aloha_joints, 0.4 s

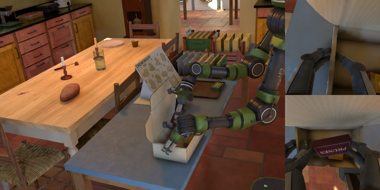R joints -45 33 74 25 -68 124, 539 275 150, 26 8 -96, 8 -100 -6, 84, tips 0 -52 145, 12 52 147, -12 47 147. L joints 39 9 90 51 -99 47, 548 428 58, 55 1 -83, 1 -100 0, 4, tips 0 11 145, 12 -10 146, -12 -10 147. Torso joints 624. Base. Camera 33 1586 915, 42 -81 -41, -90 -42 -11
[0.676, 0.150, 1.574, 0.886, -1.728, 0.828, 0.03, 0.000, 0.011, 0.145, 0.012, -0.010, 0.146, -0.012, -0.010, 0.147, -0.789, 0.570, 1.290, 0.430, -1.183, 2.168, 0.67, 0.000, -0.052, 0.145, 0.012, 0.052, 0.147, -0.012, 0.047, 0.147, 0.624, 0.000, 0.000, 0.000]

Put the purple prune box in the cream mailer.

[0.659, 0.137, 1.588, 0.894, -1.721, 0.833, 0.00, 0.000, 0.006, 0.143, 0.012, -0.005, 0.144, -0.012, -0.004, 0.145, -0.789, 0.569, 1.291, 0.430, -1.184, 2.168, 0.55, 0.000, -0.042, 0.145, 0.012, 0.042, 0.147, -0.012, 0.040, 0.146, 0.625, 0.000, 0.000, 0.000]
